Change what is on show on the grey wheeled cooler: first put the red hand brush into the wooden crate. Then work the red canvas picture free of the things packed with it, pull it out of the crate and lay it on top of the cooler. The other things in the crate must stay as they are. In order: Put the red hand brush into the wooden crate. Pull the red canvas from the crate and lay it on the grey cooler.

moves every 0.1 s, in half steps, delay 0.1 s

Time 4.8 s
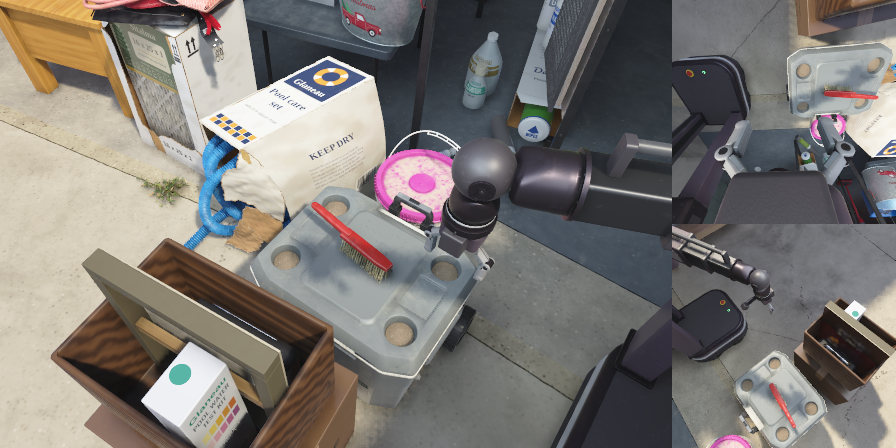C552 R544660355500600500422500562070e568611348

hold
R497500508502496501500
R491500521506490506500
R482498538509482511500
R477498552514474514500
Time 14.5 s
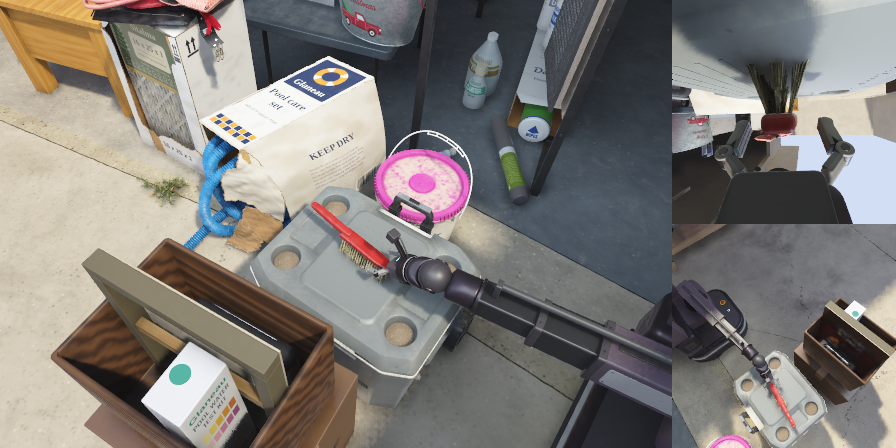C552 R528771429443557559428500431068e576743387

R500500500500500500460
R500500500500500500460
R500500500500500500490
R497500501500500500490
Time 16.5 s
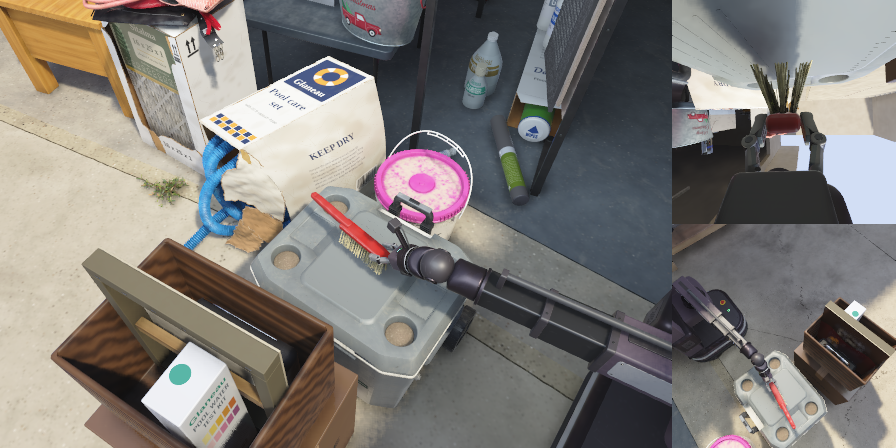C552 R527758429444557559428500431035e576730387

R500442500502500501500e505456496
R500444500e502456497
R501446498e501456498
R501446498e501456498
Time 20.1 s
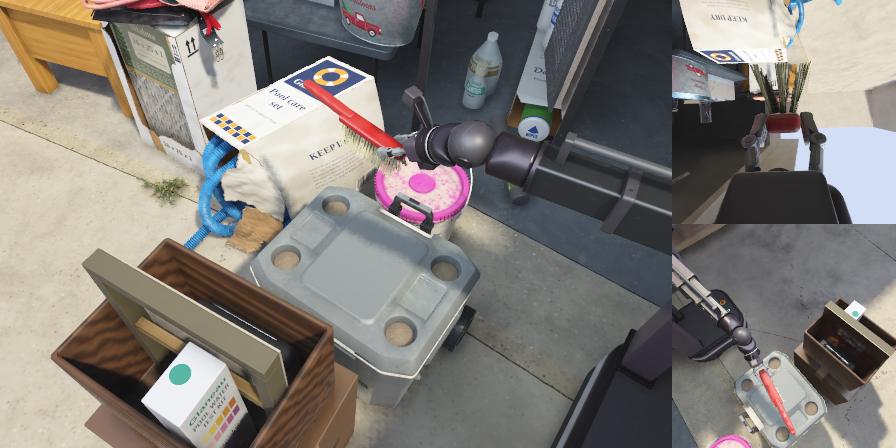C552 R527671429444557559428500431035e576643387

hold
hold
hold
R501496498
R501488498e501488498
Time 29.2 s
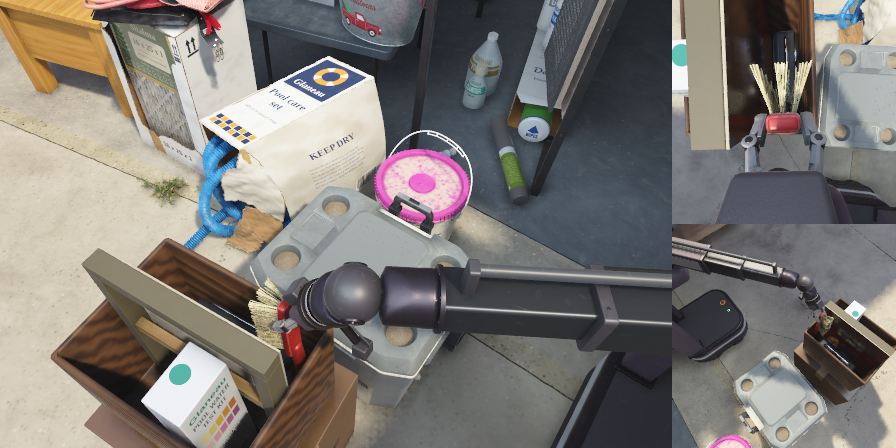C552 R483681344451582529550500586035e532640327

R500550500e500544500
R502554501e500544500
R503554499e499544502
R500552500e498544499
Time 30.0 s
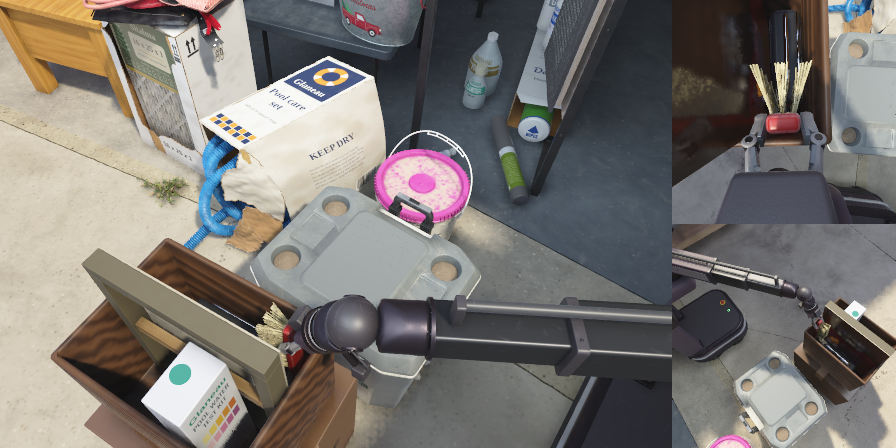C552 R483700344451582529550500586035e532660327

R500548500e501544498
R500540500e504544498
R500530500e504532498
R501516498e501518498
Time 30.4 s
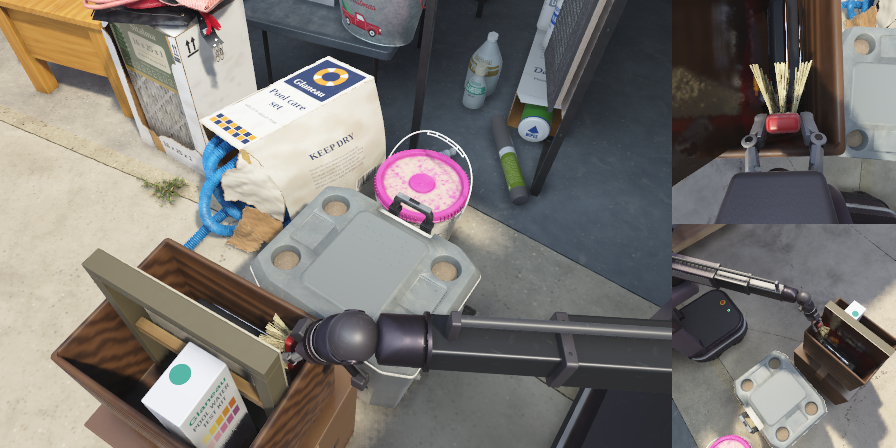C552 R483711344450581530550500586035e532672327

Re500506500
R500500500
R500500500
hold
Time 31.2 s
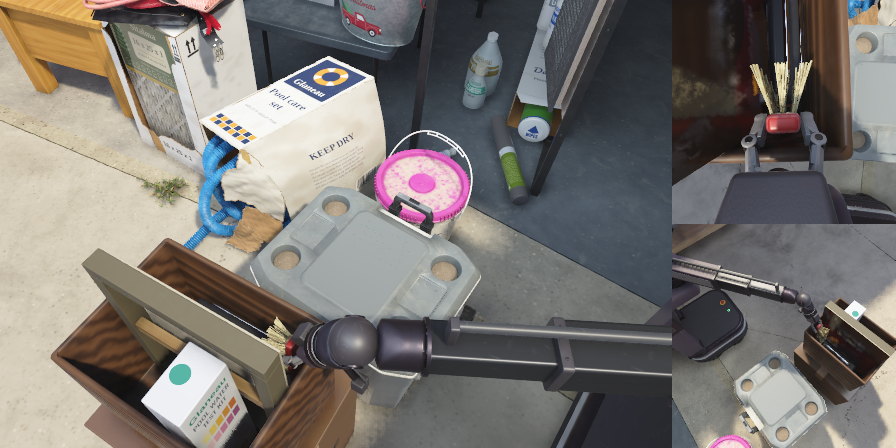C552 R483712344450581530551500586037e532673327

hold
hold
hold
R501498498
R501492498e502492501
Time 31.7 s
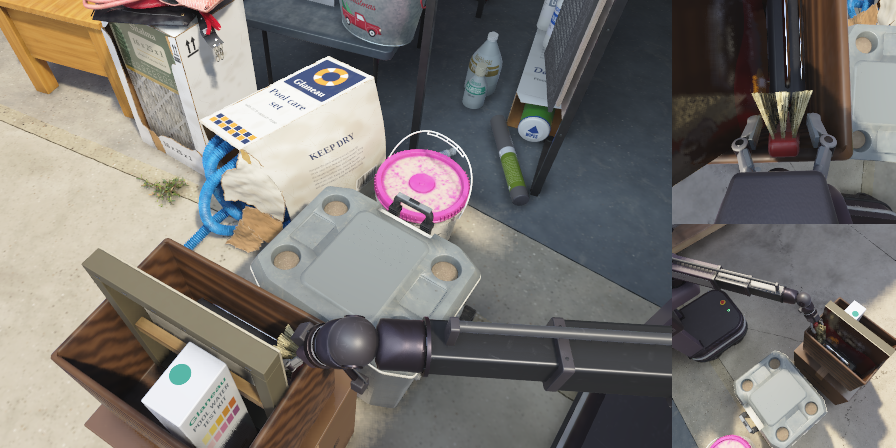C552 R483712344450581530551500586049e532673327

R500480500e500480500
R500468500e499468502
R500458500e502460501
R500450500e503456499
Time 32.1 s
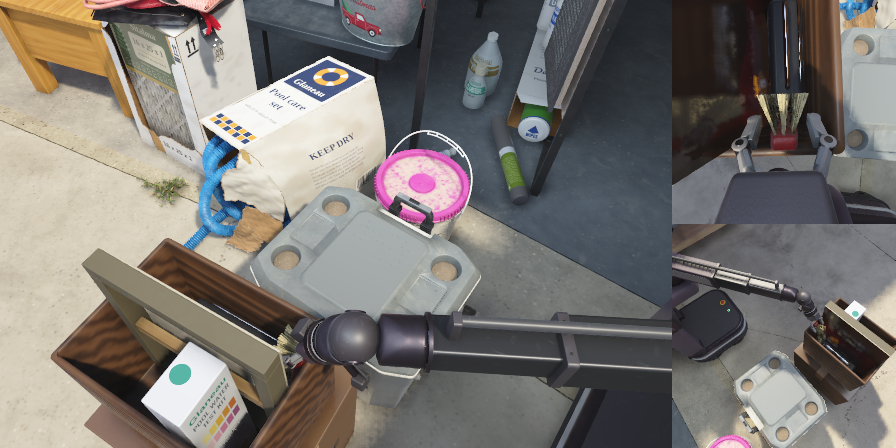C552 R483706344450581530551500586049e532666327

R500442500e507456497
R500442500e506456499
R500446500e503456499
R500446500e500456500
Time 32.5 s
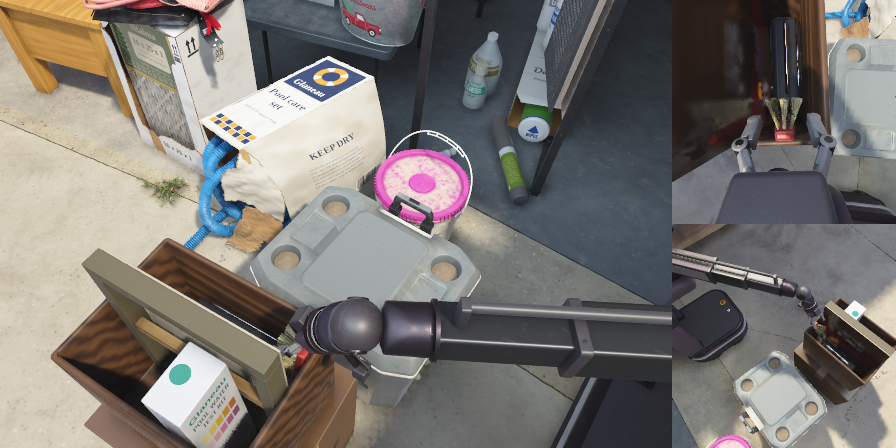C552 R483695344449580531551500586049e533656326

R500446500e500456500
R500448500e500456500
R500446500e500456500
R500446500e500456500
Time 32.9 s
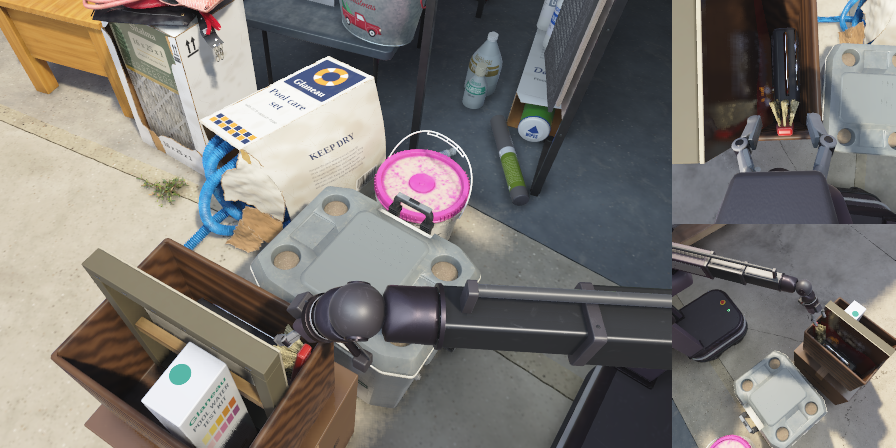C552 R483687344449580530551500586049e533649326

R500446500e500456500
R498446499e500456500
R498448499e500456500
R500446500e500456500
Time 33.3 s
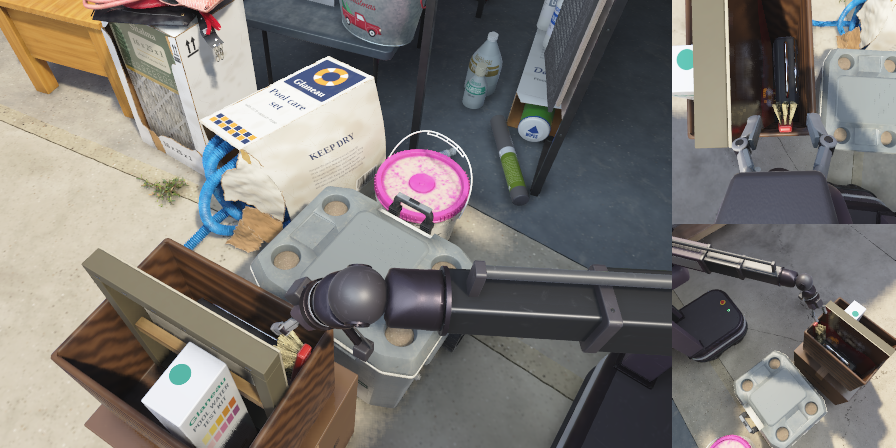C552 R483677344449580531551500586049e533639326

R500448500e502456501
R500452500e499456502
R500460500e495456504
R500472500e498468503
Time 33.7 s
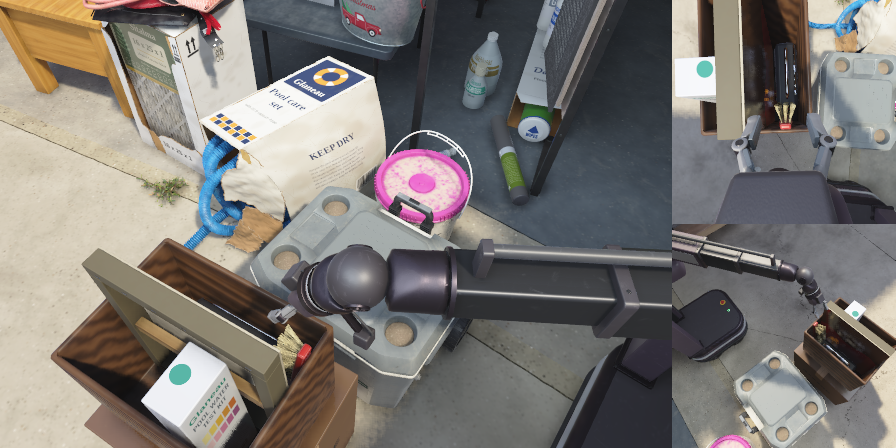C552 R483667344449581530551500586049e533629327

R500486500e499486502
hold
hold
R484508502497502493520
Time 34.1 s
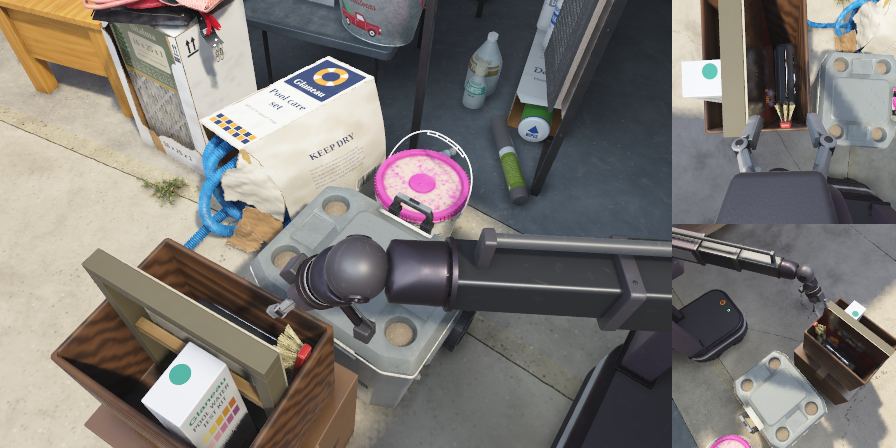C552 R483664344450581530551500586049e532624327

R466514504492502487500
R445520507489502481500
R435524507486504474500
R431524507486504471500
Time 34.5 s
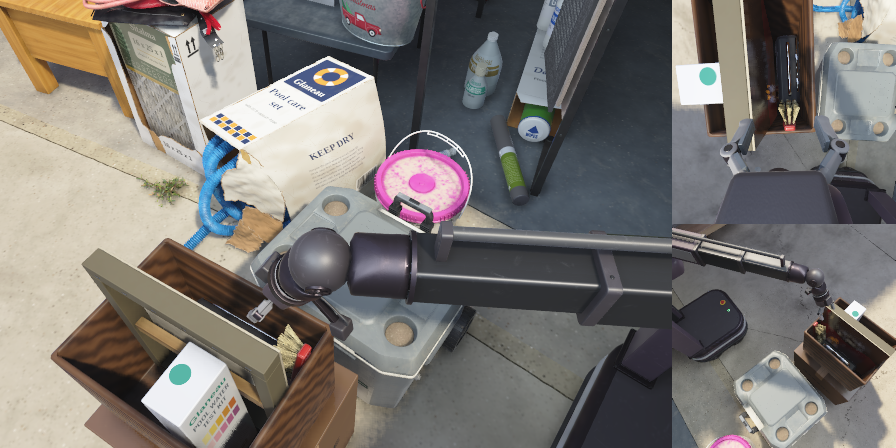C552 R475668345460588525552499585068e522625329

R431522507484502473500
R433518506484502473500
R433514506483502472500
R433510503483500472500
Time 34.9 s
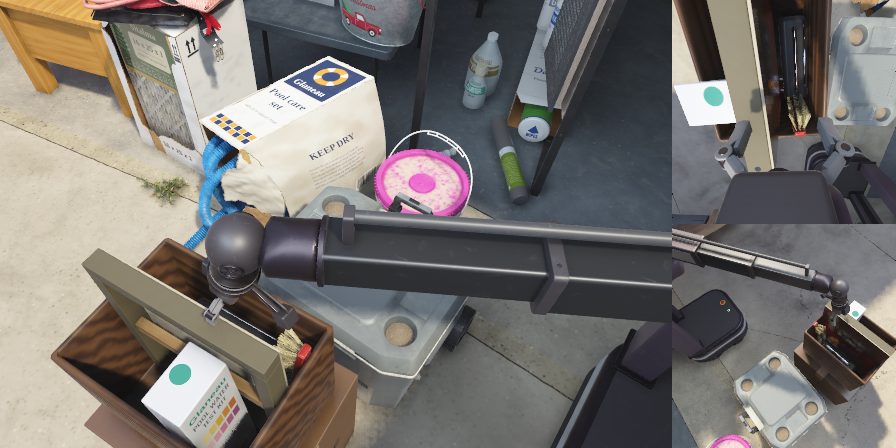C552 R458672347483598513554498584069e491625337

R433506503482498473500
R433504503482498473500
R436502506482498473500
R447500503484498480500
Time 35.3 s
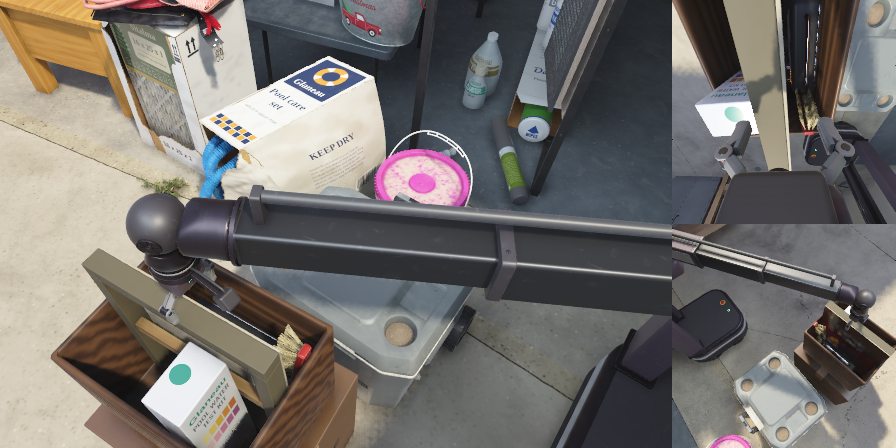C552 R443673347503600499552499585069e467625344

R465498503490498486500
R483498501496498492500
hold
R500500500
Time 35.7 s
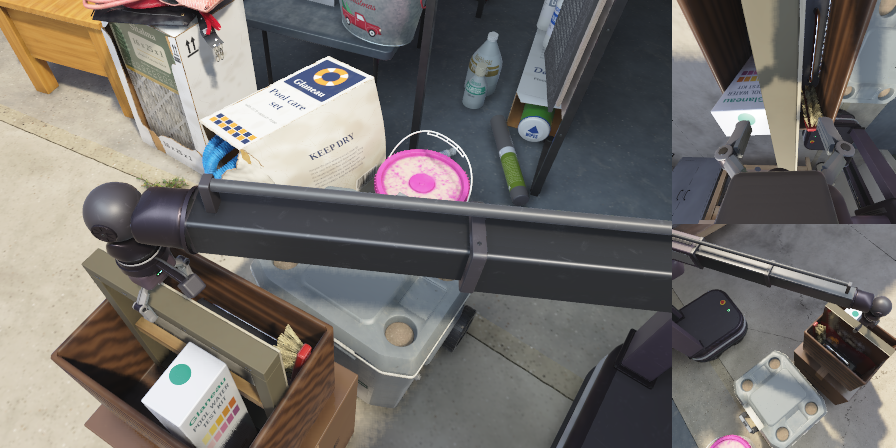C552 R438673348509599495551500586069e458625346

hold
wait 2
R500504500
R500518500e499518502
R500536500e499534502
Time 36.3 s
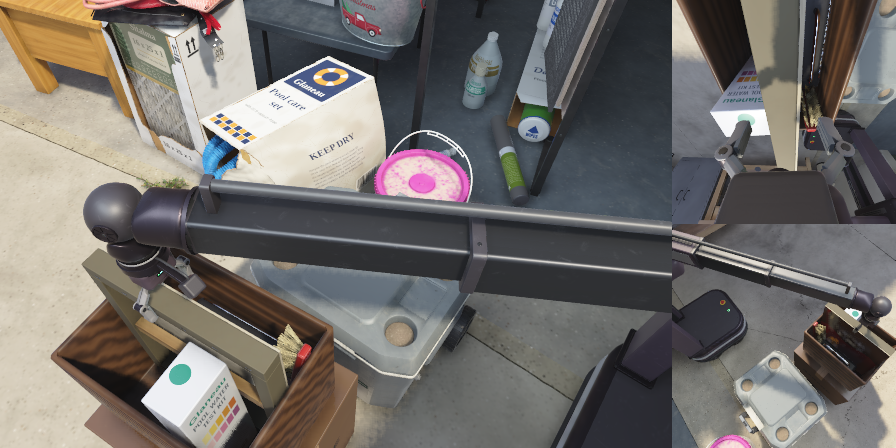C552 R438674348509599495551500586069e458625346

R500548500e499544502
R500550500e499546502
R498544499e499544502
R498530499e499532502
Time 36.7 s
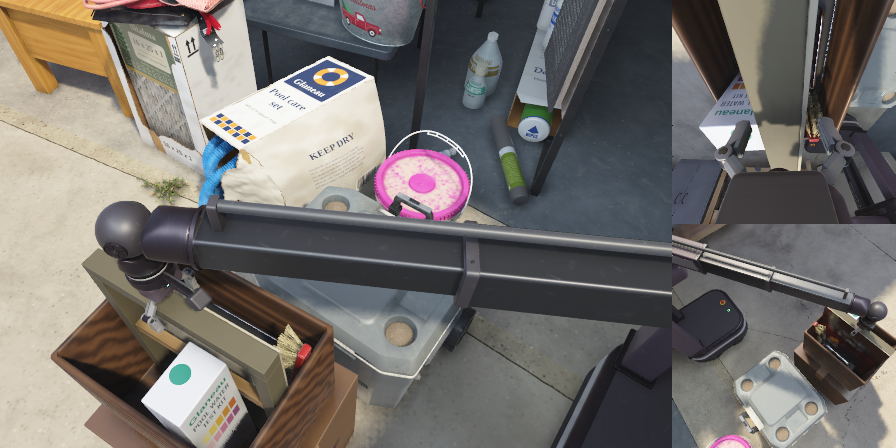C552 R438683348509599495551500586069e459634346

R500512500
hold
hold
hold
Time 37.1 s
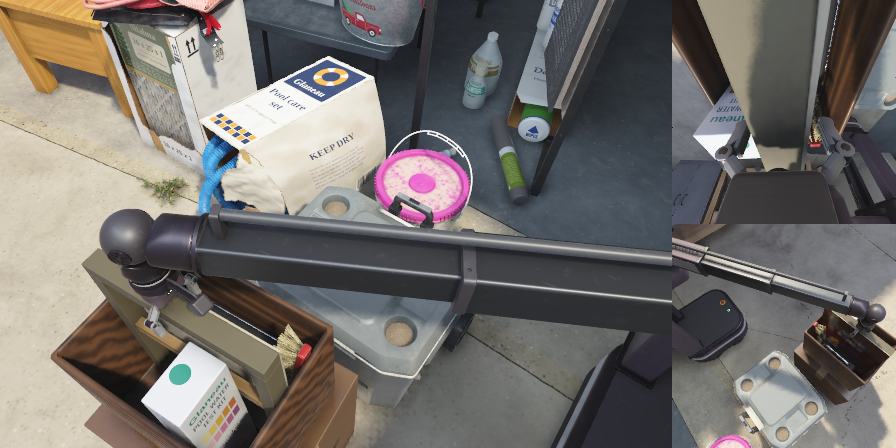C552 R438686348509599495551500586069e458638346

R500500500498500499460
R500500500498500499460
R500500500500500500460
R501500498500500500460
R501500498500500500460
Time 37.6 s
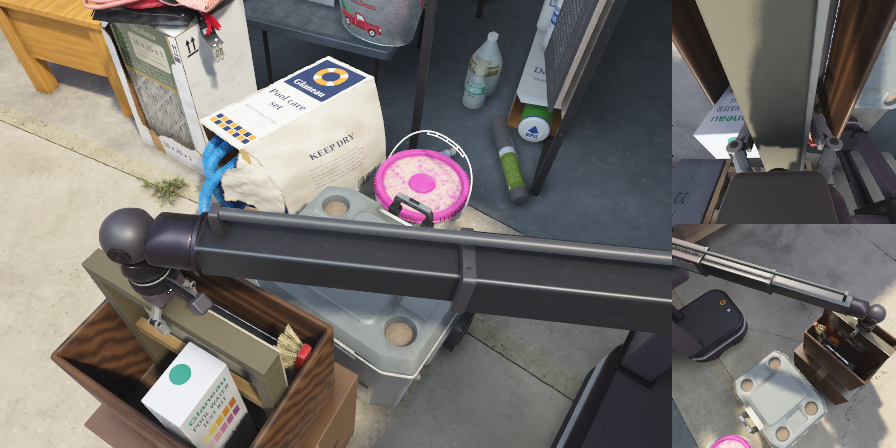C552 R438686348510599494551500586050e458638347

R500500500500500500490
R500500500500500500490
R500500500500500500490
hold
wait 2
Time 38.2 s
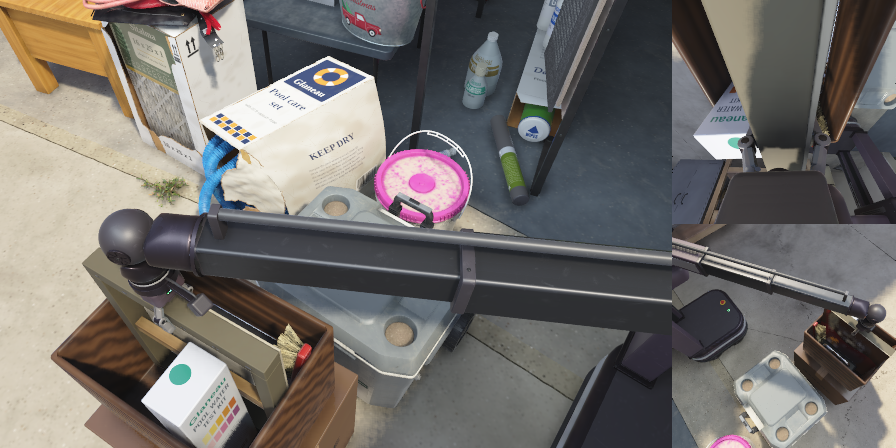C552 R438686348510599494551500586041e458638346

hold
R500498500
R500494500
R500486500e502488501
R500478500e502480501
R501470498e502472501
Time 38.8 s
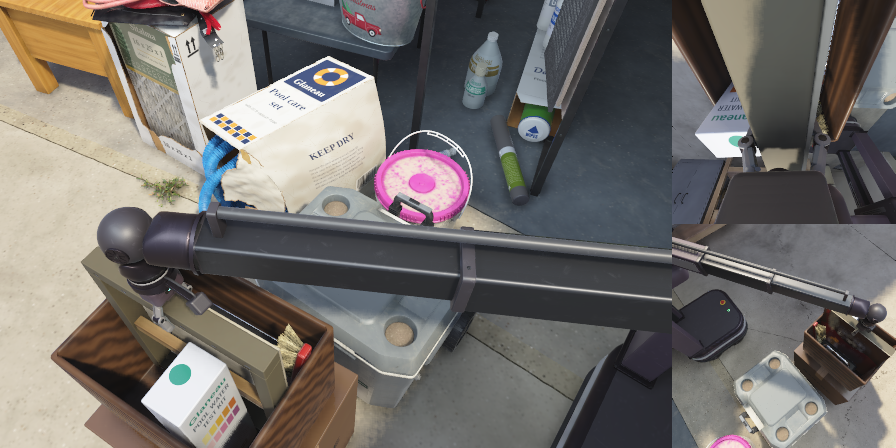C552 R438685348510599494551500586041e458637346

R501458498e502466501
R502450501e502458501
R502446501499500502500e501454503
R502442501e501456503
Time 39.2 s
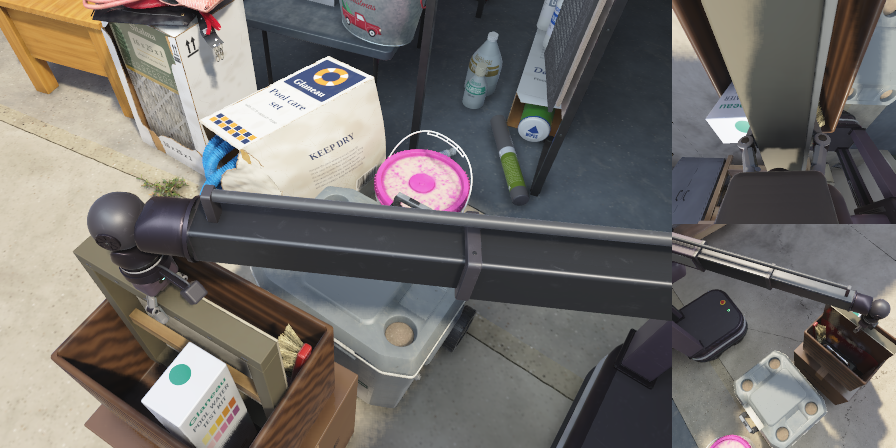C552 R438675348510599494551500586041e458626347

R501434498e497456501
R501434498e497456501
R500434500e499456502
R500436500e499456502
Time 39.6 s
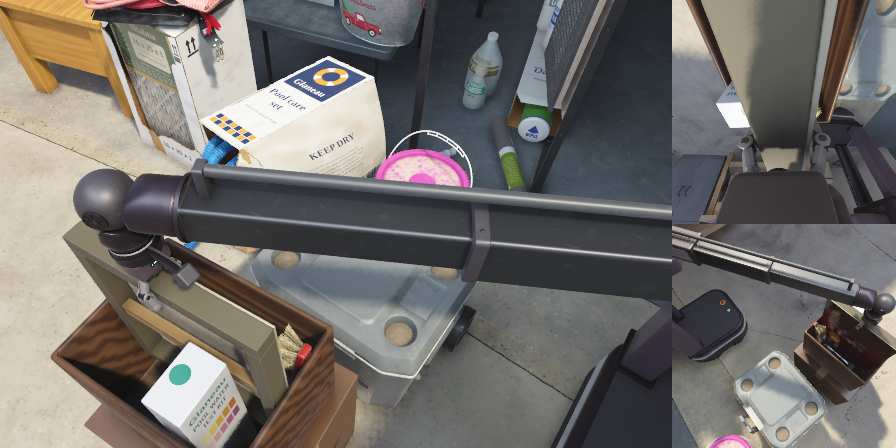C552 R438665348510599494551500586041e458616346

R501436498e502456501
R503436499e502456501
R503436499e501456503
R502436501e501456503
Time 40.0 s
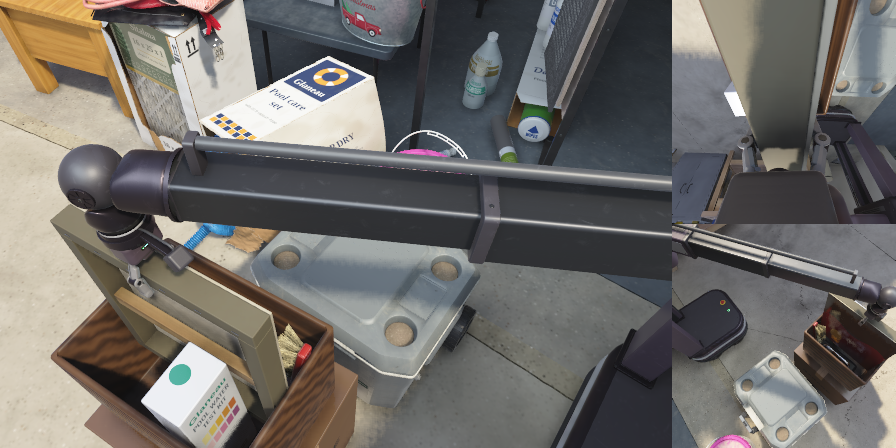C552 R438656348510599494551500586041e458609346

R500436500e499456502
R500436500e499456502
R501436498e500456500
R503434499e500456500
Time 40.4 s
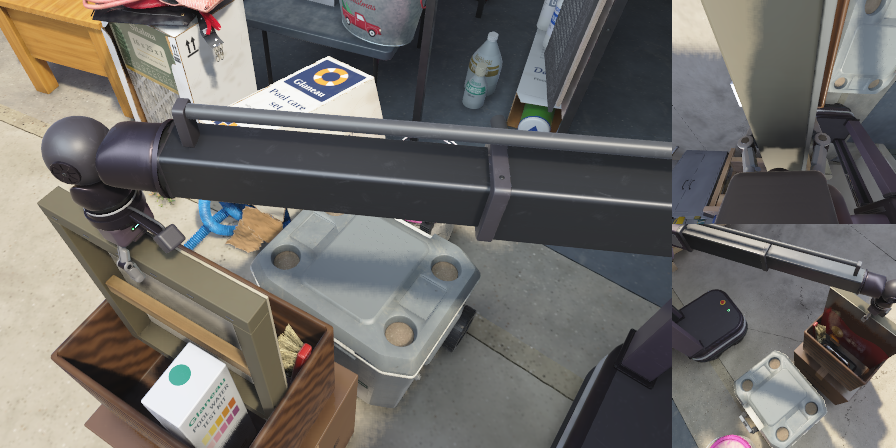C552 R438646348510599494551500586041e458599347

R503434499e499456502
R502434501e499456502
R500436500e497456501
R500436500e497456501
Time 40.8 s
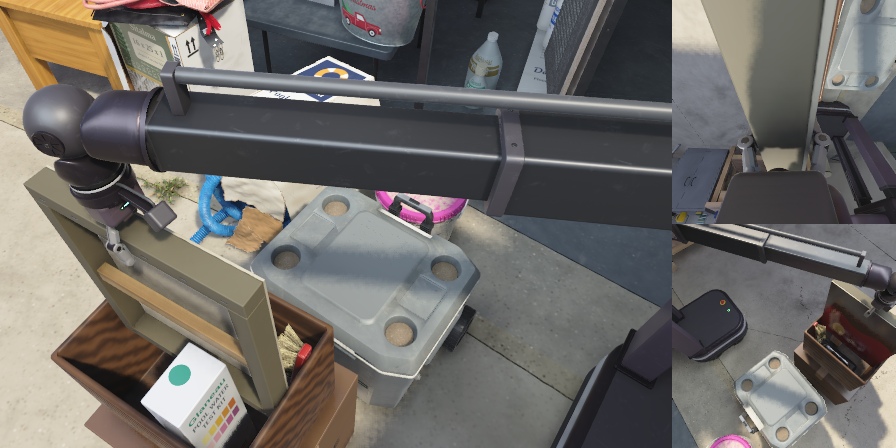C552 R438636348510599494551500586041e458589347

R501436498e500456500
R503436499e499456502
R502434501e499456502
R502434501e499456502
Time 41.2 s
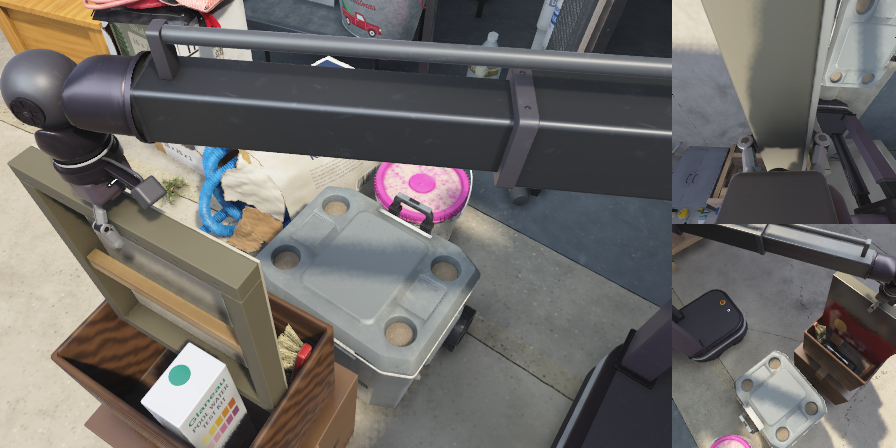C552 R438626348510599494551500586041e458579346

R500436500e498456499
R501436498e498456499
R501436498e500456500
R503438499e500456500
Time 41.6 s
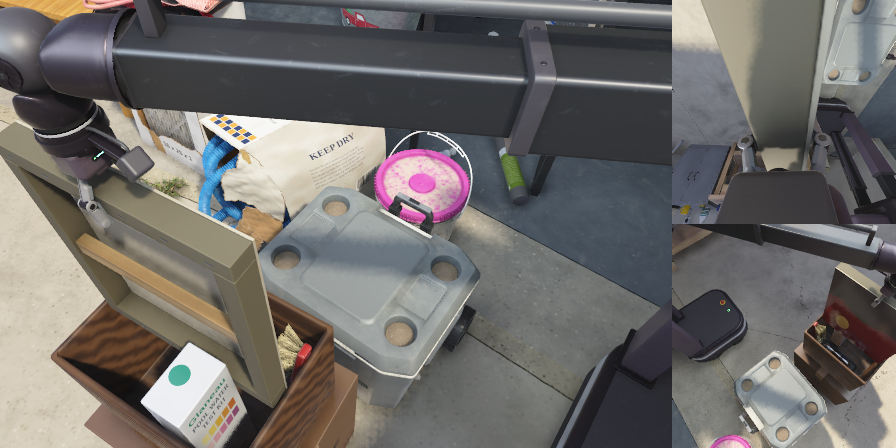C552 R438615348510599494551500586041e458566347

R502438501e499456502
R502442501e500456500
R502450501e500458500
R503460499e501468498
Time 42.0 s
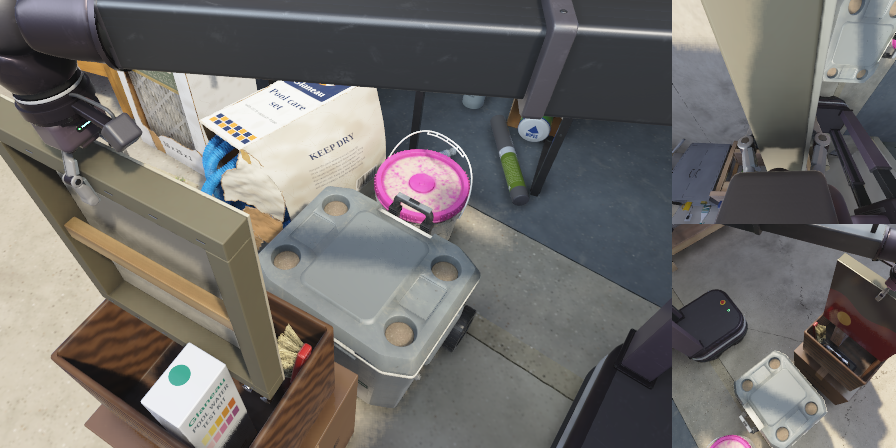C552 R438606348510599494551500586041e458559347

R501474498
R501488498
hold
hold
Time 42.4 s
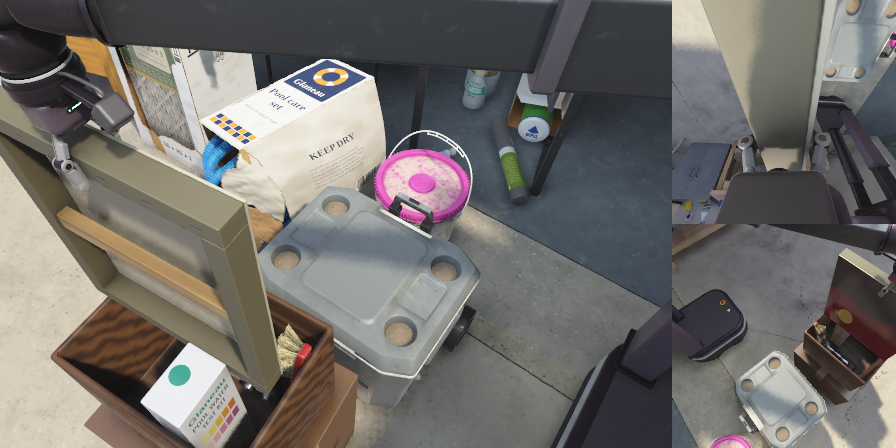C552 R438602348509599494551500586041e458553346

R514498504500498500500
R527498510503494499500
R542496516504492498500
R556496520504490498500
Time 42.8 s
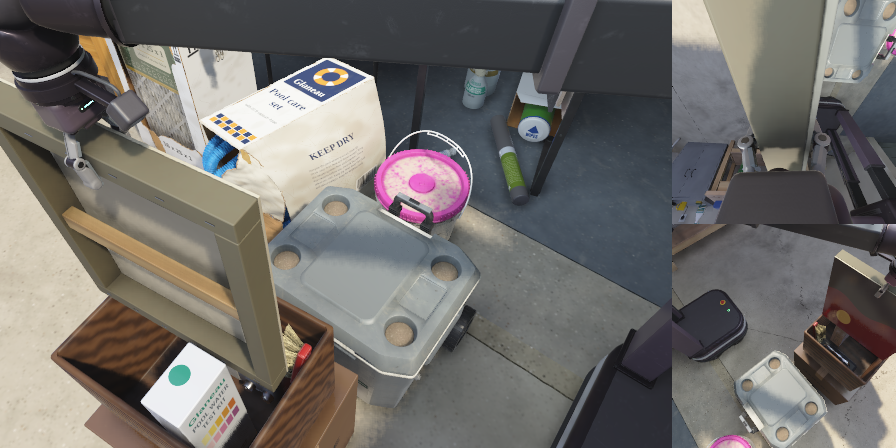C552 R442602349510599496549499587041e461553347

R570498525505486496500
R581498530507482497500
R584496532508482496500
R586496533508482496500
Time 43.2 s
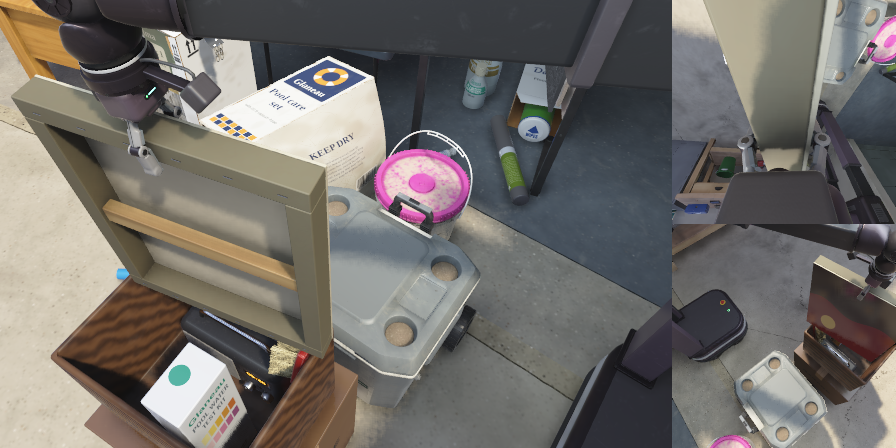C552 R459602356512599502536493593041e478553350

R587496531509482497500
R584496529508482498500
R584496529508480498500
R584496529509480497500
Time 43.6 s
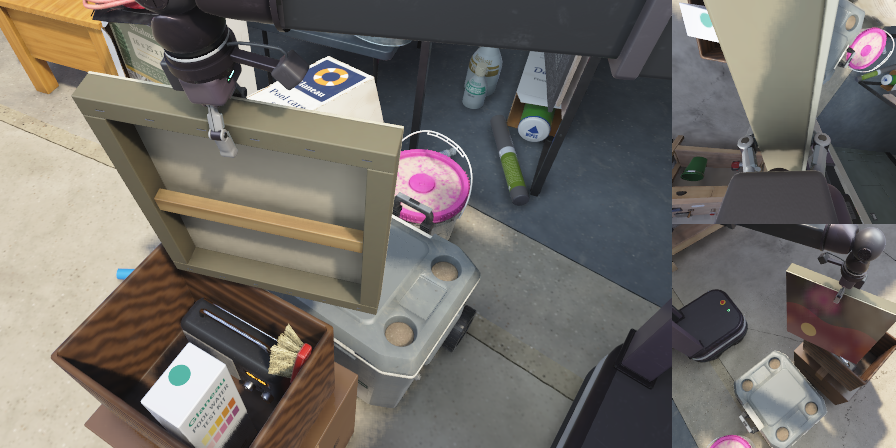C552 R476602362513599509523488597041e492553352

R584496529509480497500
R584496529510480499500
R585494528510480499500
R588494527511480498500
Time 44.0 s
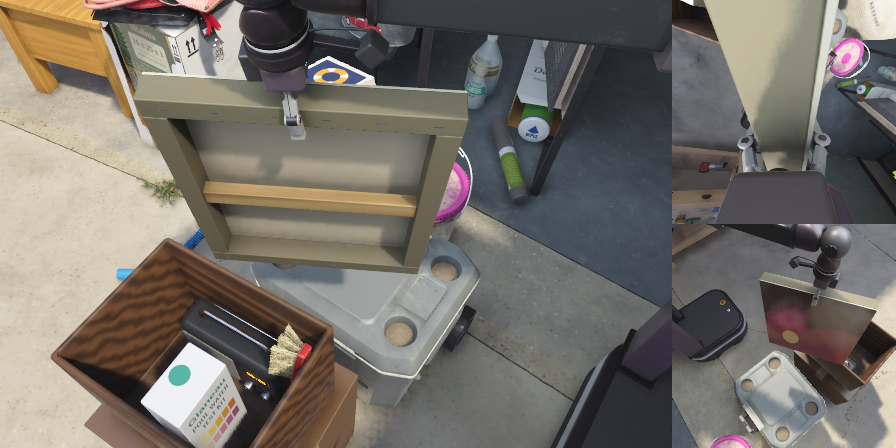C552 R496601369511598519505480598041e515553354

R586494526511480498500
R584494525512478501500
R585494523513478502500
R588492520513478502500
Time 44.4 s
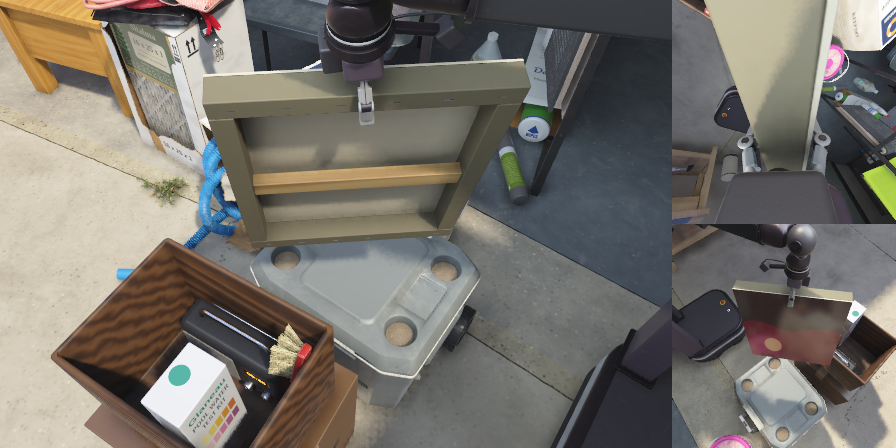C552 R512600374507596527490474596041e530553355

R587492517512476501500
R587492517512476503500
R585492516512476503500
R582490514514476504500
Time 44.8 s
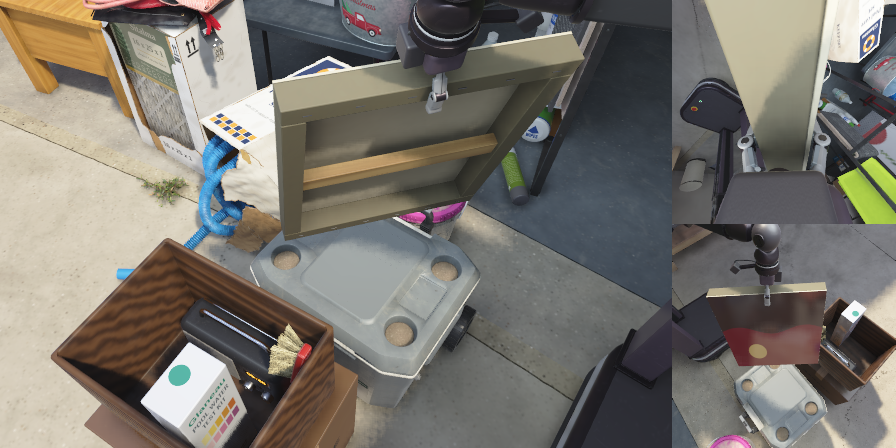C552 R533599379499593535471466589041e558553354

R579490507514476504500
R576490505513476506500
R568490502511480505500
R562490500511482505500
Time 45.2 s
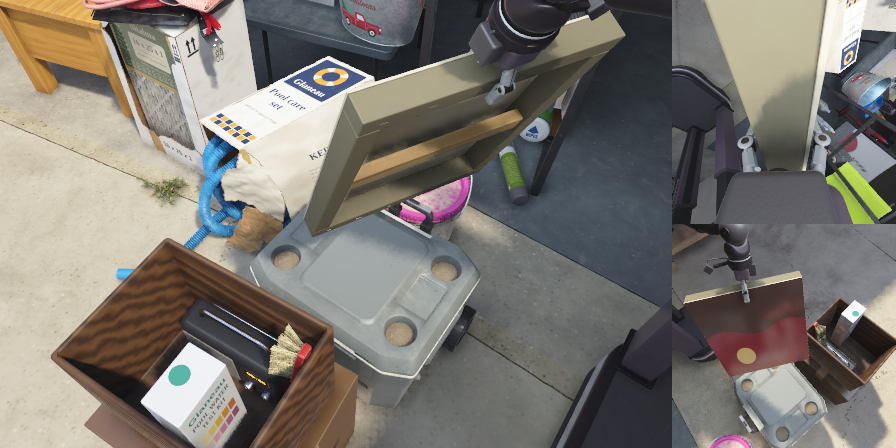C552 R548598380490591541458459581041e574553353

R550492497511484505500
R538492497510488507500
R528492497508492506500
R521492497508494506500
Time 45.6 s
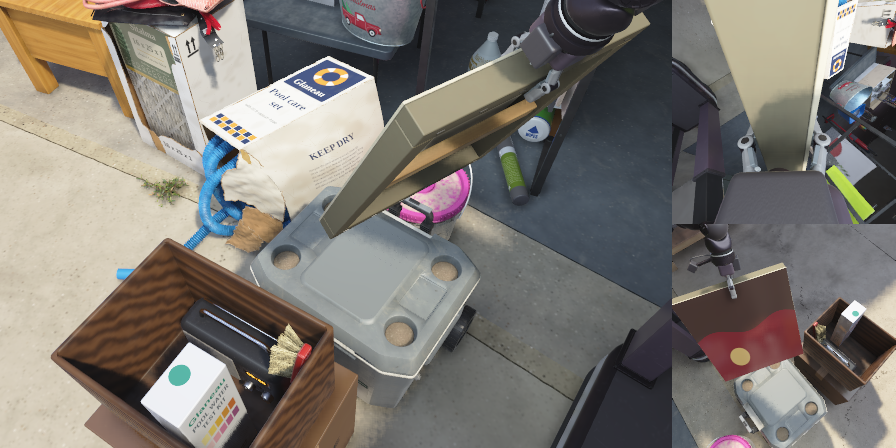C552 R558597380482588544450454573041e591554350

R513494499507496504500
hold
hold
hold
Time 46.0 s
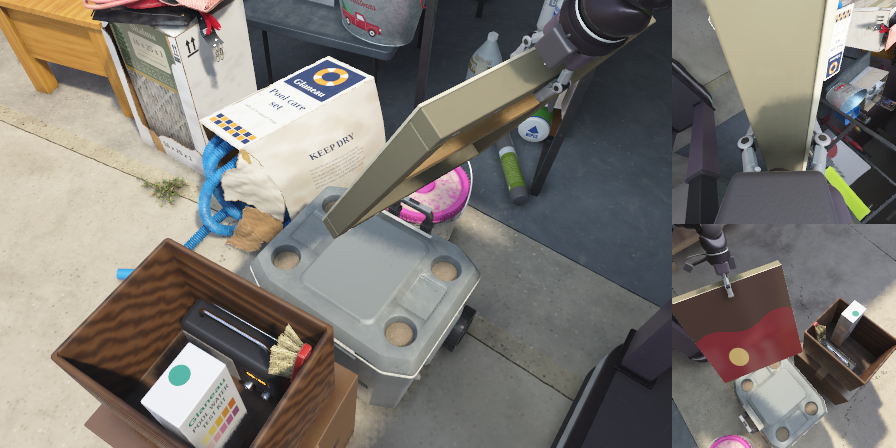C552 R560597380481588544449453572041e593554350

R501494498505500503500
R501498498
R501504498e502510497
R501512498e502518497
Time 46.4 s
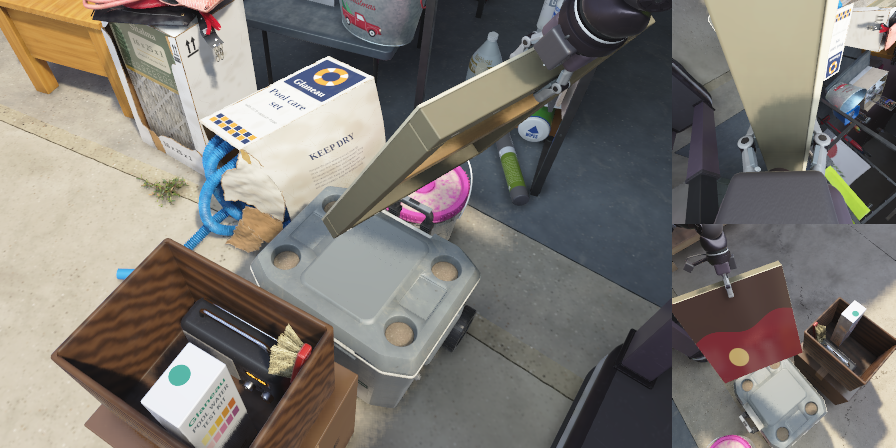C552 R560597380481588544449453572041e593554350

R501518498e502524497
R501524498e502530497
R501530498e502536497
R501536498e502540497
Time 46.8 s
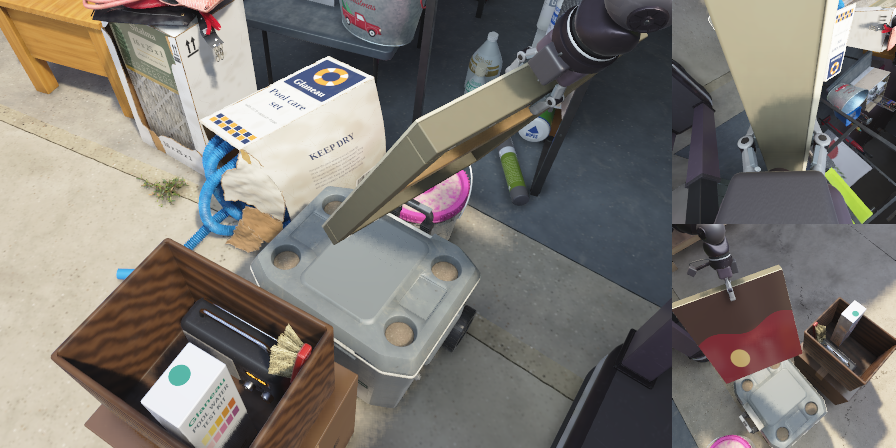C552 R560603380481588544449453572041e593559350

R501542498e503544499
R501548498e502544501
R501550498e501544503
R501550498507500504500e500544500
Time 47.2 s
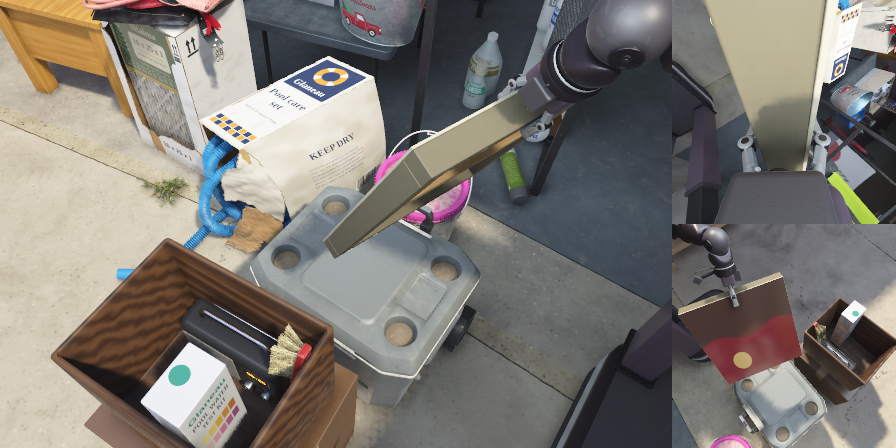C552 R560613380481588543449454572041e593568350

R501548498e501544498
R501548498e501544498
R501548498e501544498
R501548498e501544498
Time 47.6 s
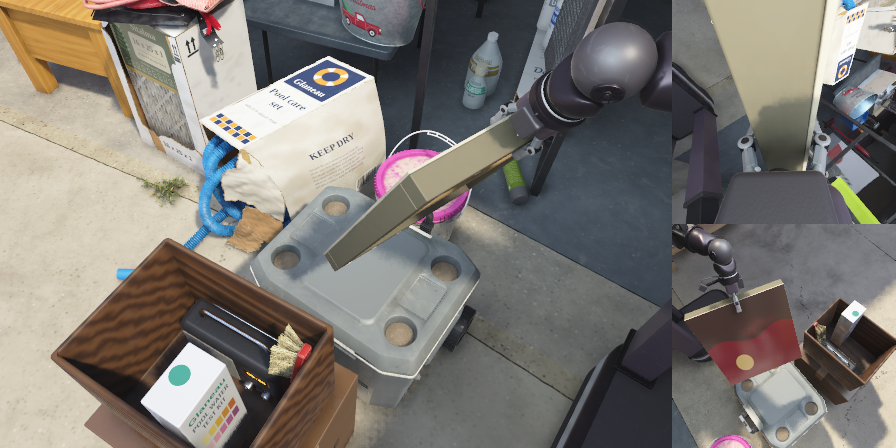C552 R560623380481588543449454572041e593578350

R501550498e501544498
R501550498e501544498
R501550498e501544498
R501550498e501544498
